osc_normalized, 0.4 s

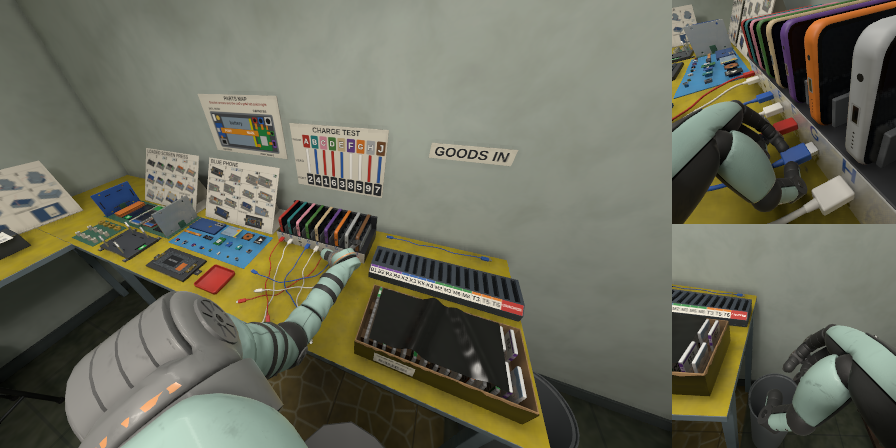R 381 -285 1014, 2 57 -82, 100 -3 0, 14, tips 14 21 91, 14 58 92, 6 37 62. L 510 512 819, 54 23 -81, 31 -95 -7, 6, tips 15 -25 91, 15 -49 92, 6 -38 53. Base. Head 43 35. Camera 84 60 1462, 56 56 -61, 69 -73 -4

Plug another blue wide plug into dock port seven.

[-0.001, 0.000, 0.002, 0.000, 0.000, 0.000, 0.66, 0.000, 0.000, 0.000, 0.000, 0.000, 0.000, 0.000, 0.000, 0.000, 0.013, -0.010, 0.007, 0.000, 0.005, 0.003, 1.00, -0.003, -0.001, -0.007, 0.004, 0.003, -0.011, 0.000, 0.000, 0.000, 0.000, 0.000, 0.000, 0.000, 0.000]
